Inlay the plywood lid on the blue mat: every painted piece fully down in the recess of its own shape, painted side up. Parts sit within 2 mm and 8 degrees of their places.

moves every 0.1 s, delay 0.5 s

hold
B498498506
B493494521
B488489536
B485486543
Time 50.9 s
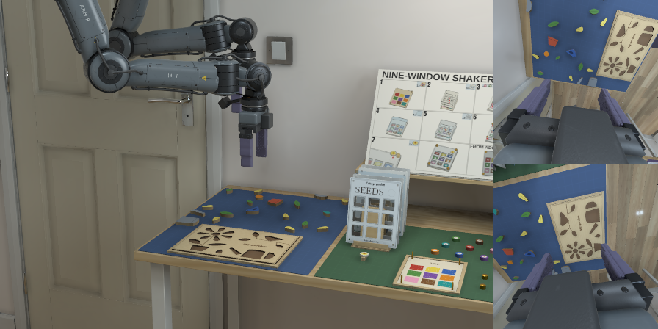C515 R508625712500600500464500407094e423562681 L501604774500600500464500407094e414560795

B487487538
B492493523
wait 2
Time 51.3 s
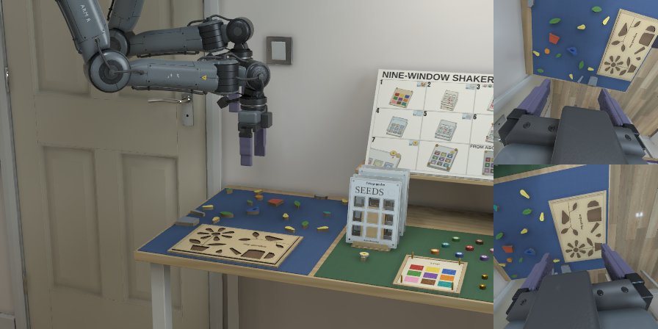C515 R507625715500600500468500405094e423562680 L497604777500600500468500405094e411560795

hold
hold
hold
R497499494500501500500 L502501502500499500460
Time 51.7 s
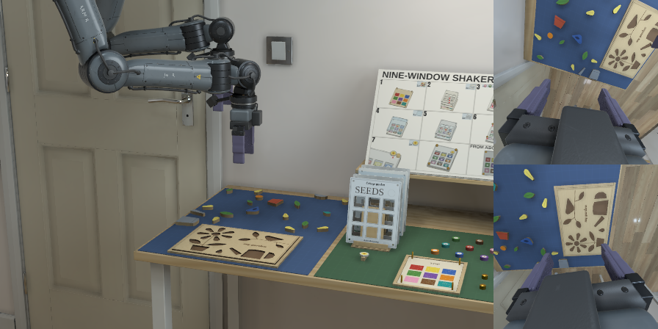C515 R501626721500600500477500403094e422562679 L486604782500600500477500403094e397560791

R493497487500502500500 L504502505500497500460
R487495476500503500500 L508504508500494500460
R481493465500504500500 L512505512500491500500
R474491452500506500500 L516507517500488500500
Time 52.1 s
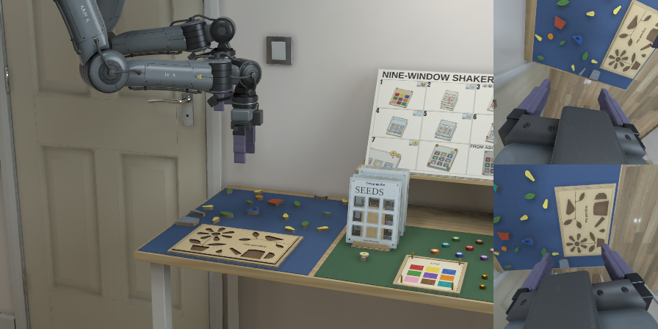C515 R502625721500600500477500403094e422562679 L487604782500600500477500403094e398560792

R469489443500508500500 L519509520500486500460
R467488439500508500500 L520510522500485500467
R466488438499508501500 L521509523501485500500
R466488438499508501500 L521509523501485499500
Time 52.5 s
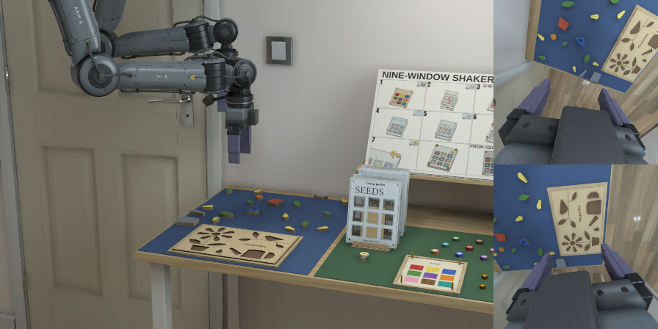C515 R496623711500600500472500404094e414564674 L491605786500600500485500401084e401561790

R466488438500508500500 L521509523501485499500
R466488439500508500500 L520510522500485500500
R468488441499508501500 L520509522500486500500
R473490449499507501500 L518507518500488500500
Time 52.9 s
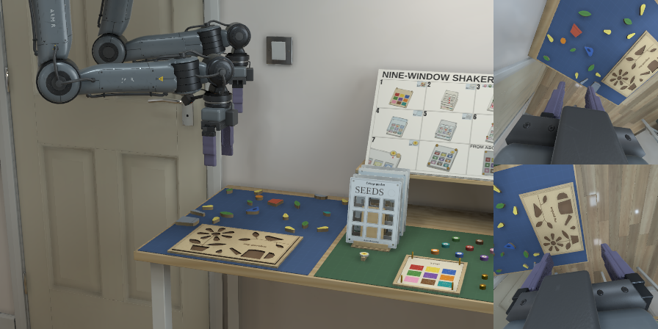C515 R482618685500600500461500408094e394566667 L499610796499600500507500400037e410564789

R477492459499506500500 L514506515501490500500
R485495472500504500500 L509504511501493499500
R491497483 L506502506500496499500
R497499492 L503501502
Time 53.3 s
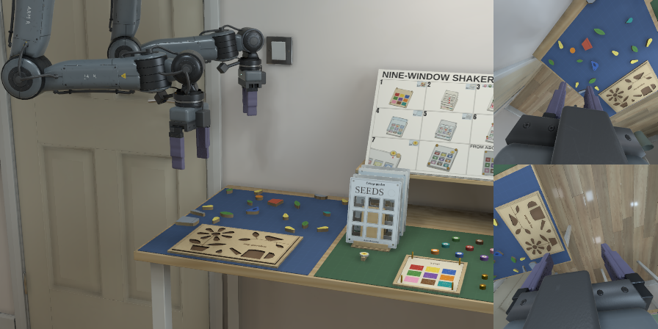C515 R470613661500600501452501413094e381564671 L507613804500600499527500404037e417565789

R499500498
hold
hold
hold
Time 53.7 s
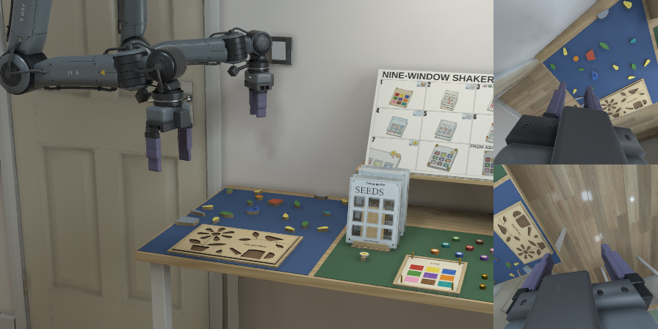C515 R461610645500600501445501416094e377562678 L512616810500600500540500408037e425566789

R500503500 L500502500
R500507500e500507501 L500507500e500507502
R500512500e500514501 L500512500e500513502
R500516500e500518501 L500516500e500518501
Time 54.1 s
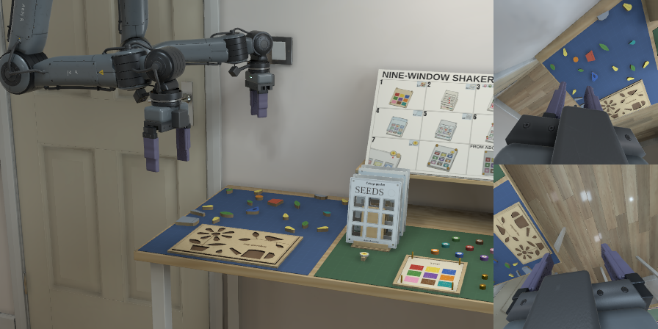C515 R461609644500600500445500416094e377562678 L513616810500600500540500409037e425566789

R500520500e500519500 L500520500e500519500
R500524500e500520500 L500524500e500520499
R500525500e499520500 L500525500e500520499
R500522500e500520500 L501522500e500520499
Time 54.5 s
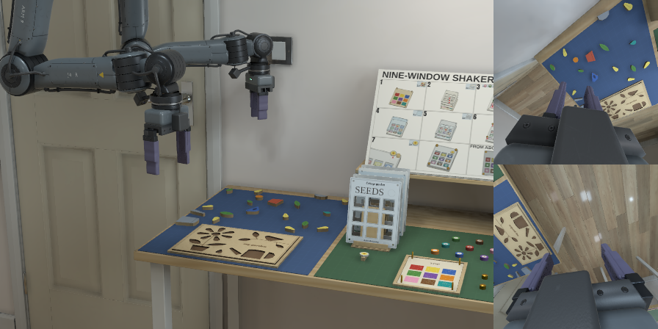C515 R461613644500600500445500416094e377565678 L512619810500600500540500409037e425569790

R500519500e500520500 L500520500e500520500
R500519500e500520500 L500519500e500520500
R500520500e500520500 L500520500e500520500
R500520500e500520500 L500520500e500520500
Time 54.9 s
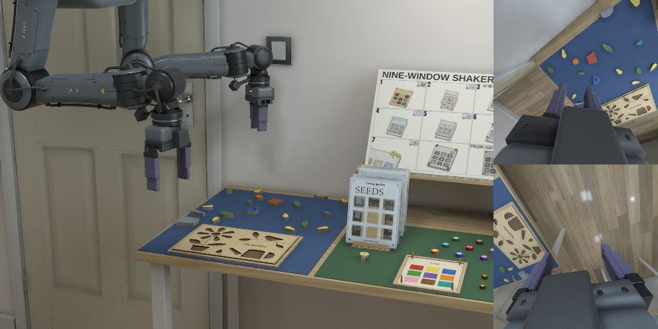C515 R461623644500600500445500416094e377574678 L512629811500600500540500409037e425577789

R500520500e500520500 L500520500e500520500
R500519500e500520500 L500519500e500520500
R500520500e500520500 L500520500e500520500
R500520500e500520500 L500520500e500520500
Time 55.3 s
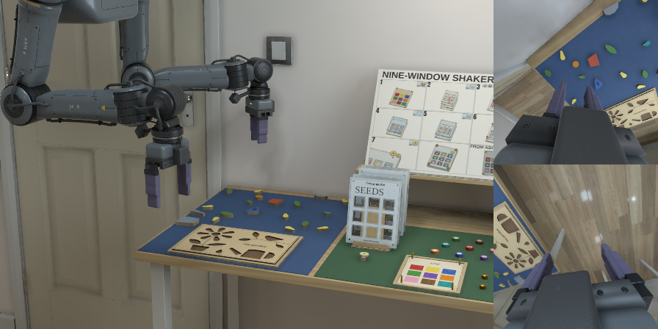C515 R461631644500600500445500416094e377580678 L513637810500600500540500408037e425584789

R500519500e500520500 L500519500e500520500
R500519500e500520500 L500520500e500520500
R500521500e500520500 L500521500e500520500
R500520500e500520500 L500519500e500520500
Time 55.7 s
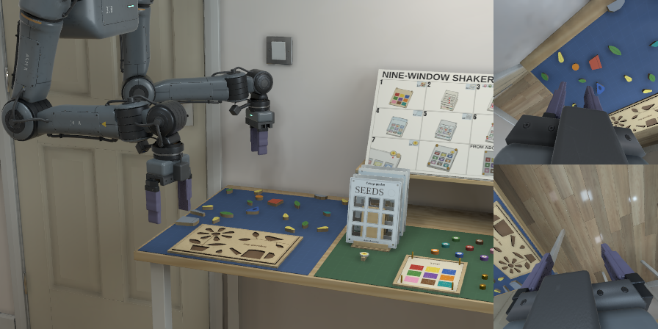C515 R461639644500600500445500416094e377589678 L513646810500600500540500408037e425593789

R500520500e500520500 L500520500e500520500
R500519500e500520500 L500520500e500520500
R500520500e500520500 L500520500e500520500
R500520500e500520500 L500519500e500520500
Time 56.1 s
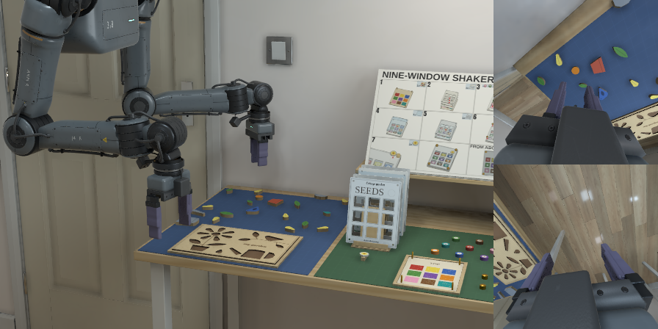C515 R461649644500600500445500416094e377600678 L513656810500600500540500409037e425604789

R500519500e500520500 L500519500e500520501
R500519500e500520500 L500520500e500520500
R500518500e500520500 L500518500e500520500
R500515500e501520500 L500514500e500520501
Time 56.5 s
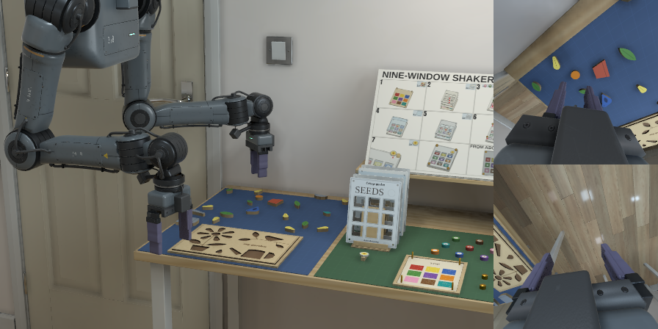C515 R461657644500600500445500416094e377607678 L513664810500600500540500409037e425611789

R501510500e501515500 L500510500e500515502
Re500507500 Le500507501
R500501500 L500501500
hold
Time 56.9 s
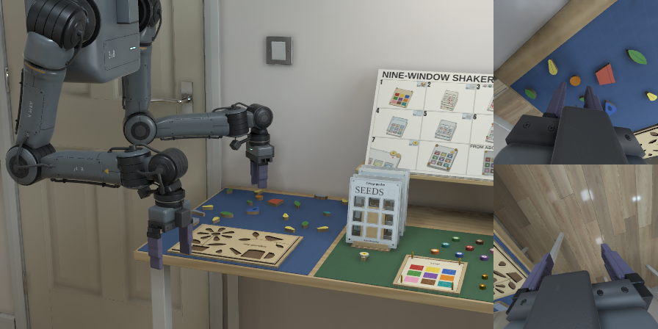C515 R461666644500600500445500416094e377616678 L513672810500600500540500408037e425619789

hold
hold
L501507501
L501512502501500501500
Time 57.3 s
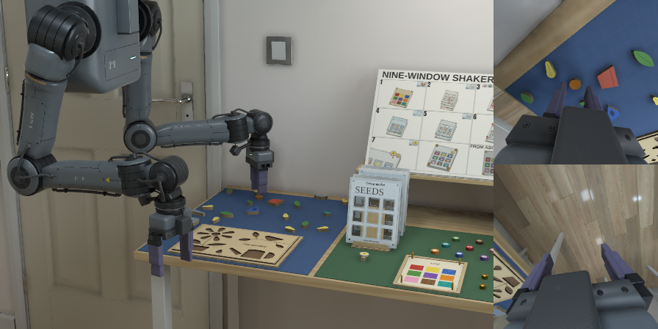C515 R461669644500600500445500416094e377622678 L513675810501600500540500408037e425626790

L500512501
L500510501
L500507500
L500504500500500500463
L500501500
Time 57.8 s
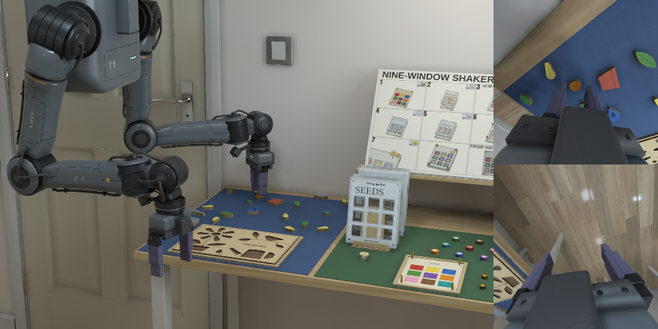C515 R461669644500600500445500416094e377622678 L513677811500600500540500409037e425626790

hold
hold
hold
hold
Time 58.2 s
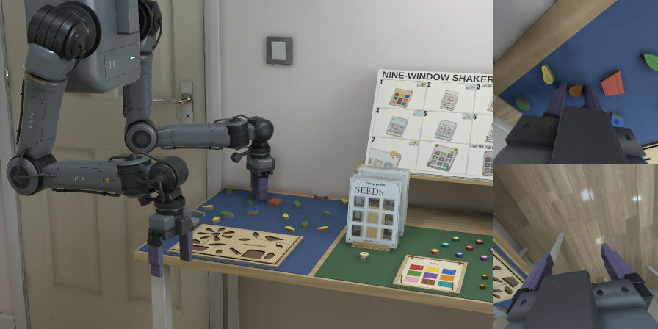C515 R461669644500600500445500416094e377622678 L513681811499600501540501408037e426626789

L500499500
L500491500
L500483499
L498485496
L496490490
L492492479
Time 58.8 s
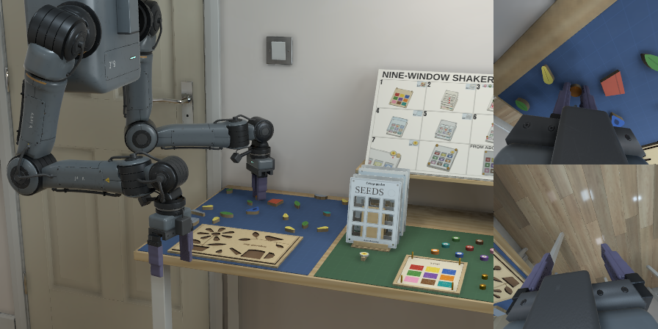C515 R461669644500600500445500416094e377622678 L513681811499600501540501408023e426626789

L488493469
L484495458
L481497449
L479499444
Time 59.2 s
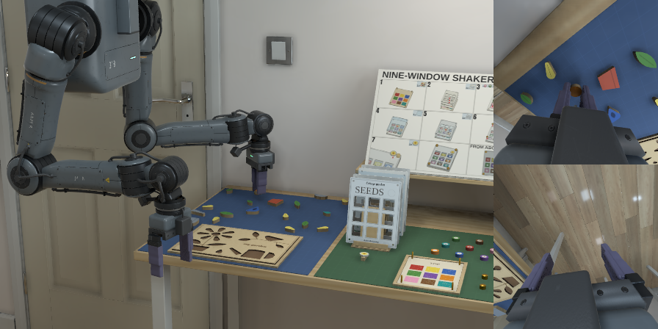C515 R461669644500600500445500416094e377622678 L512676810500600501540501409023e425625791

L478500441
L478500440
L478500440
L478500440
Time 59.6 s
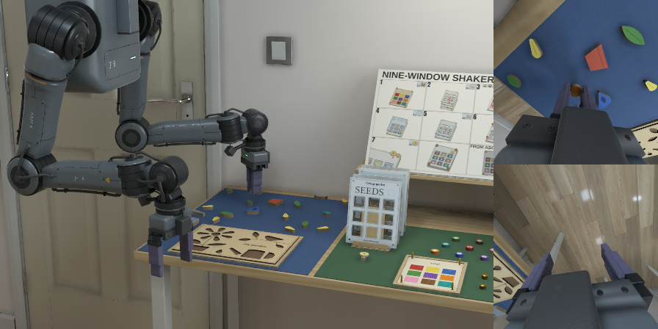C515 R461669644500600500445500416094e377622678 L507673794500600501540501409023e416624794

L478500440
L479502442
L481503446
L484505454
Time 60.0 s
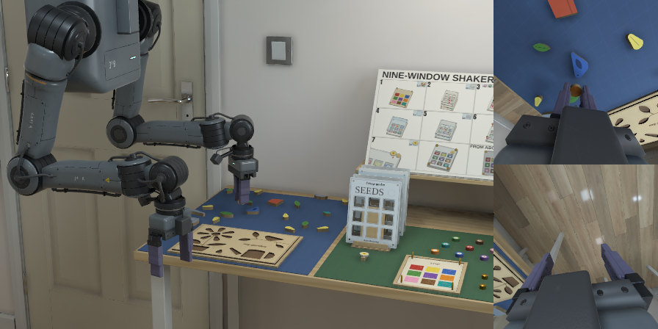C515 R461669644500600500445500416094e377622678 L497672768500600501540501408023e415623801

L488506464
L492507475
L495507485
L498506493
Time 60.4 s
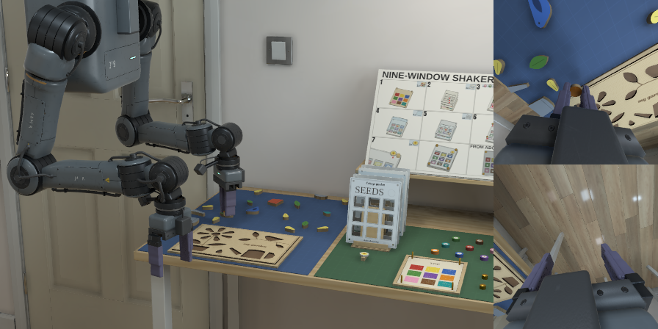C515 R461669644500600500445500416094e377622678 L489673746500600501540501409023e421624803

L499505499
L500503500
hold
hold
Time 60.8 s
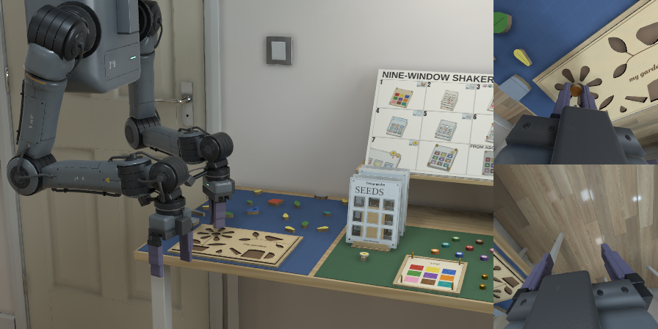C515 R461669644500600500445500416094e377622678 L483675729499600501540501409023e427625798

L501501501
L501502501
L500503501
L500504500
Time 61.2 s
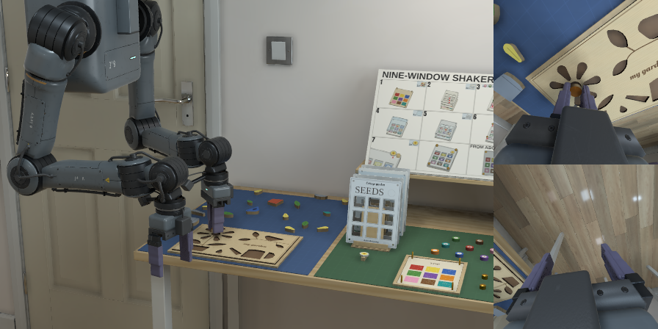C515 R461669644500600500445500416094e377622678 L482678728499600501540501409023e426625797

L500505500
L500504500
L500502500
hold
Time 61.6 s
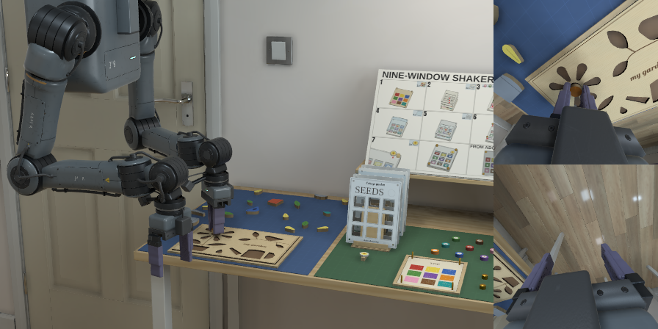C515 R461669644500600500445500416094e377622678 L482678728499600501540501408023e426625797

hold
L500501500500499500510
L500501500500500500507
hold
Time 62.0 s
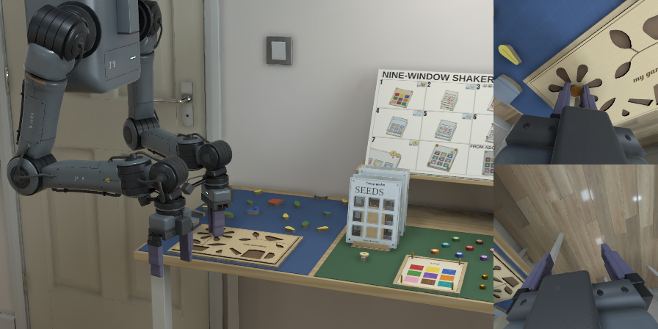C515 R461669644500600500445500416094e377622678 L482680728499600501540501408023e425625796

hold
hold
hold
hold
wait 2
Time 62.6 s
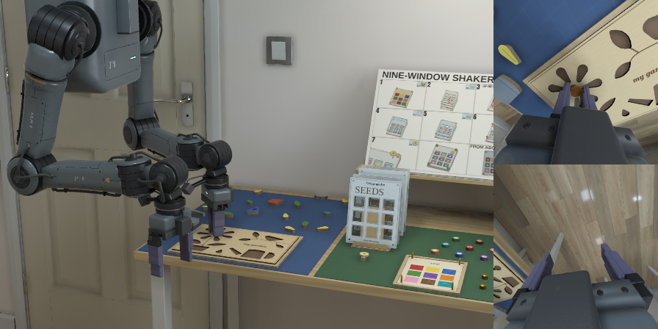C515 R461669644500600500445500416094e377622678 L482680728499600501540501408023e425625796

hold
L500496500
L500488500499500499500
L501484505499496499500
L500488514500490500500
L500493528500482500500
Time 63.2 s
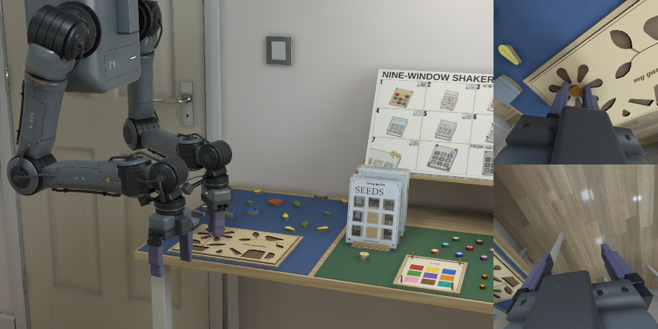C515 R461669644500600500445500416094e377622678 L482680728499600501540501408029e425625796

L499497542500473500500
L499499551500467501500
L499500553500465501500
L500501545501469500500
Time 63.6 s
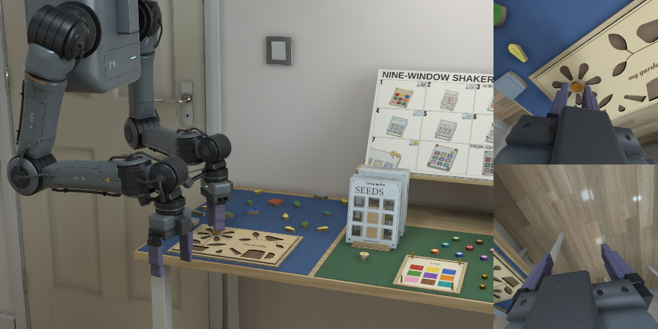C515 R461669644500600500445500416094e377622678 L482675731500600500547499412030e426625800

L500503532501478500500
L501504519501487500500
L500505507
L500504502
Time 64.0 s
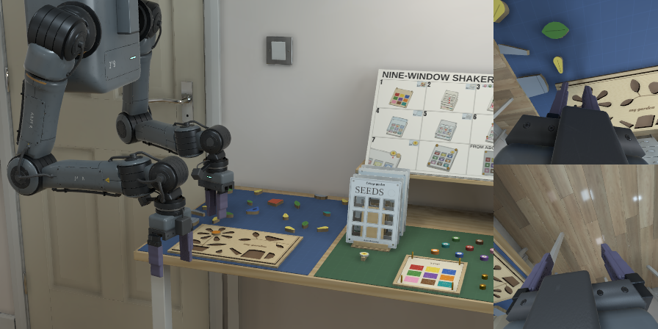C515 R461669644500600500445500416094e377622678 L482674748500600499578500437030e419623807

L500502500
hold
hold
L500506500500499500500
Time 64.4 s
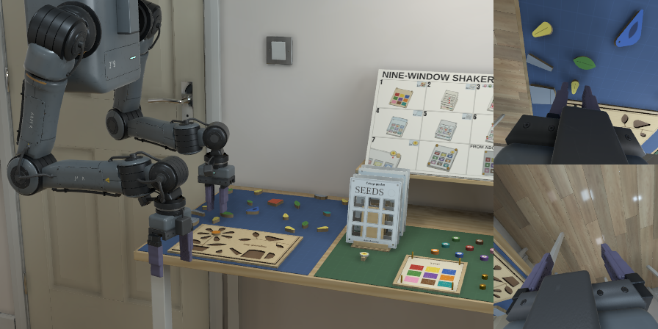C515 R461669644500600500445500416094e377622678 L482675761500600500593500462030e411620811

L500511501500498500500
L500512500
L500510500
L500506500
L500503500500500499471
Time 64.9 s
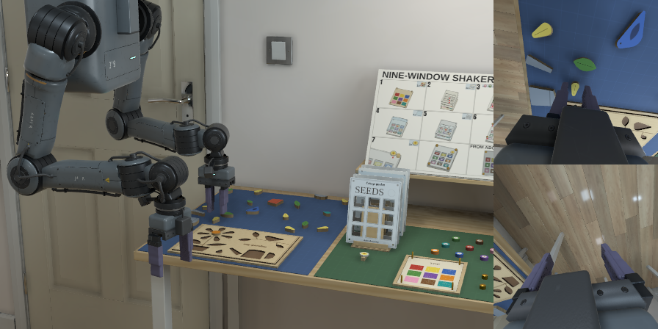C515 R461669644500600500445500416094e377622678 L482676761500600500592500462030e411620811

hold
L500500500
hold
hold
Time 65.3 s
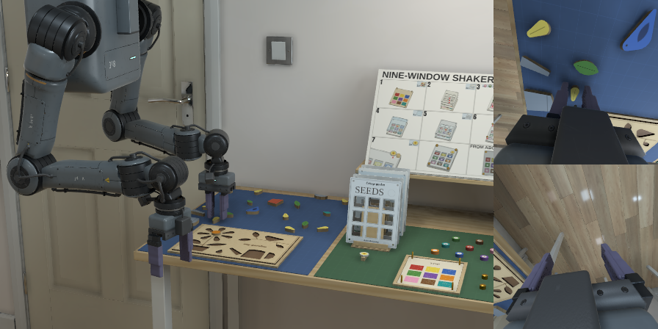C515 R461669644500600500445500416094e377622678 L482680761500600500593500463030e408621807

hold
L500498500
L500491500
L501483498
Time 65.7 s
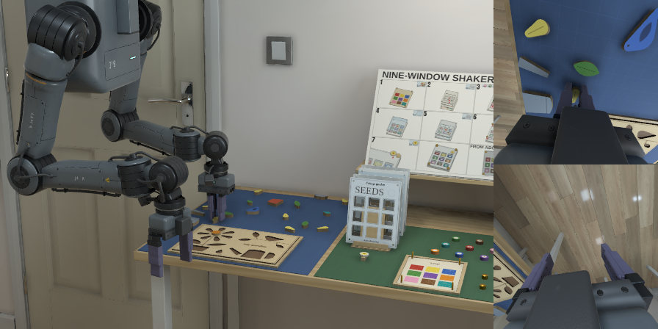C515 R461669644500600500445500416094e377622678 L482681761500600500593500463016e408621807

L502483489
L504487477
L508493464
L509498457
L508504460
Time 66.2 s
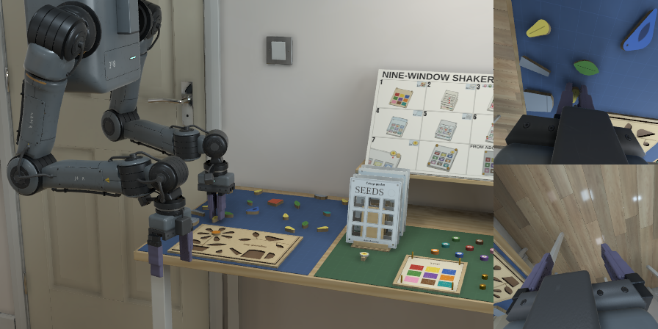C515 R461669644500600500445500416094e377622678 L482678761501600500593499463015e410620810

L505508470499499501500
L502508485
L500505495
L500503500
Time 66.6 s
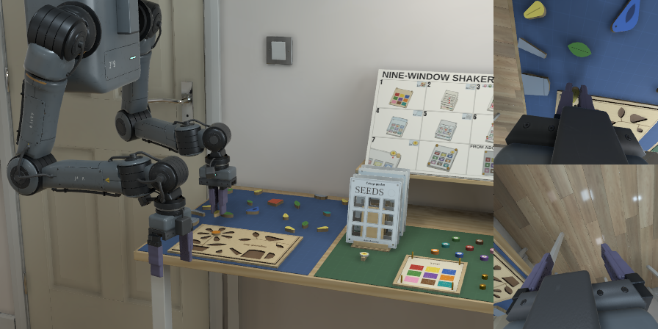C515 R461669644500600500445500416094e377622678 L484674749501600501593500463015e423623808

hold
hold
hold
L501502501
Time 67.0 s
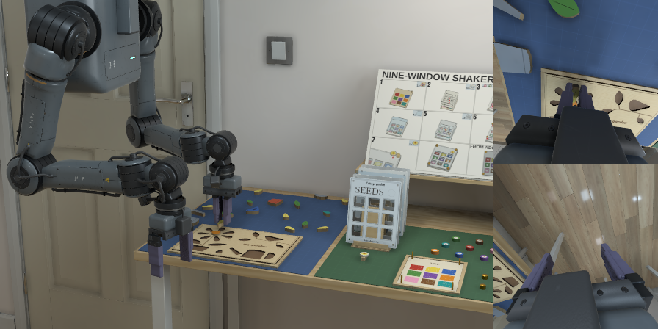C515 R461669644500600500445500416094e377622678 L486677738500600500593500464015e426624802

L501503500
L500504500
L500505500
L500505500
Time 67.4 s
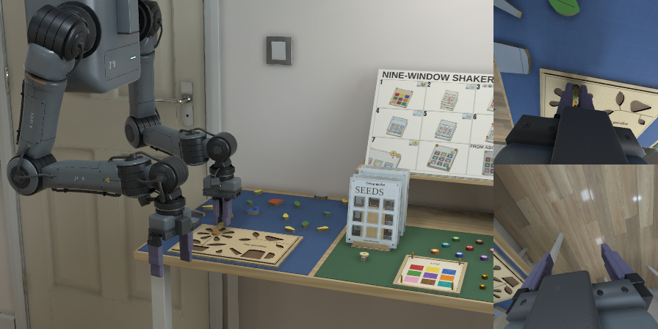C515 R461669644500600500445500416094e377622678 L486677738500600500593500464015e426624801

L499504500
L500504500
hold
hold
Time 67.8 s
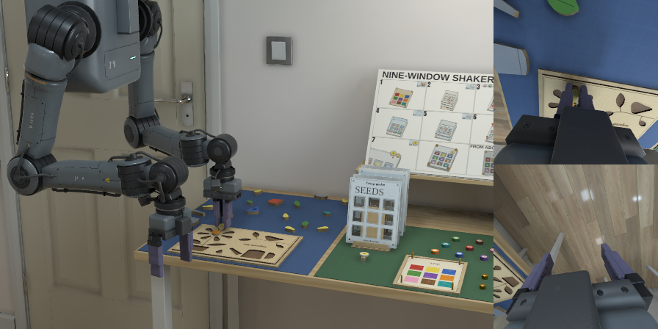C515 R461669644500600500445500416094e377622678 L487679738500600500593500464015e425625800

L500500500
hold
hold
hold
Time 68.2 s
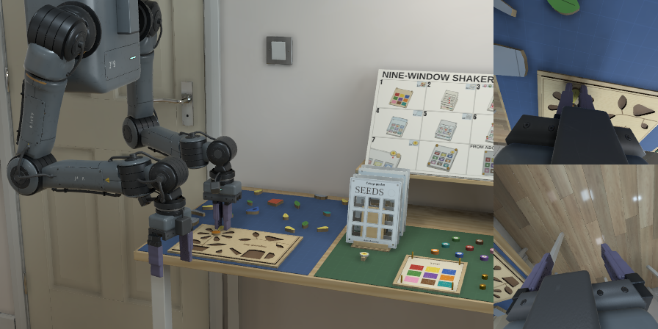C515 R461669644500600500445500416094e377622678 L487680739500600500593500464015e425625800

L500500500500500500510
L500500500500500500507
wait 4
L500497500
L500490500
L502485502500501500500
L506487509500504500500
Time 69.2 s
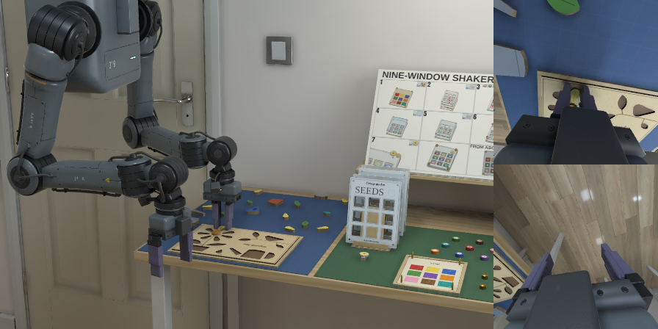C515 R461669644500600500445500416094e377622678 L487680739500600500593500464022e424625800

L512491519500507500521
L519495533500511500500
L525497544500514500500
L527499549500515500500
L528500549501516500500
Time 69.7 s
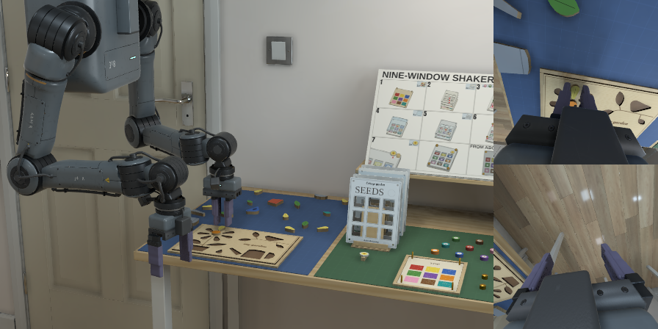C515 R461669644500600500445500416094e377622678 L487676739500600500593500464022e426624802

L527501548501516500500
L524502542500514499500
L517503530500510499500
L510504517501506500500
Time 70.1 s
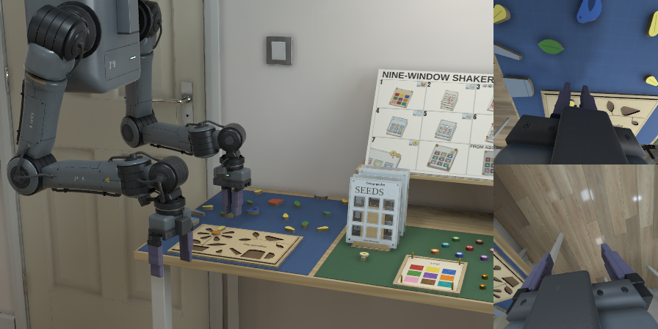C515 R461669644500600500445500416094e377622678 L496673755500600499585500447035e421624801

L505504507
L502504502
hold
hold
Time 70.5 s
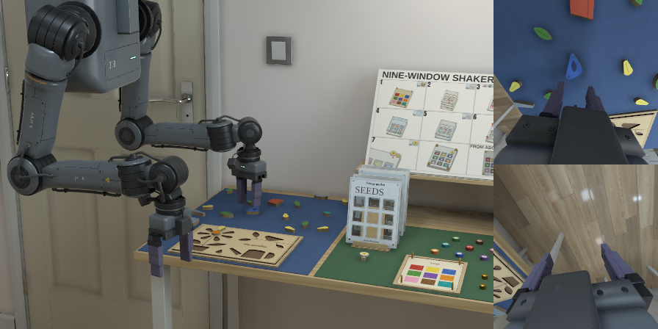C515 R461669644500600500445500416094e377622678 L506674773500600499572499431043e420625796

hold
L501506501
L501511501
L500512500
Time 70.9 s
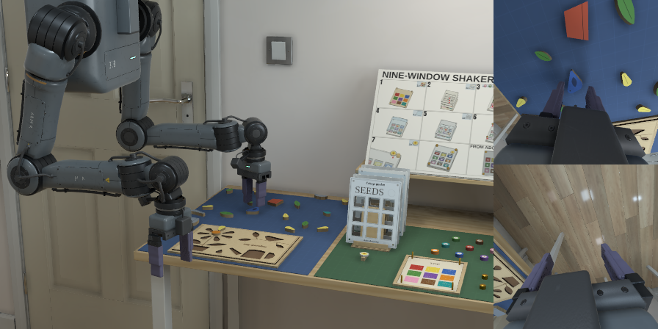C515 R461669644500600500445500416094e377622678 L508676778500600500569500427043e421625795

L500510500
L500506501
L501502501500500500460
L500501500500500500460
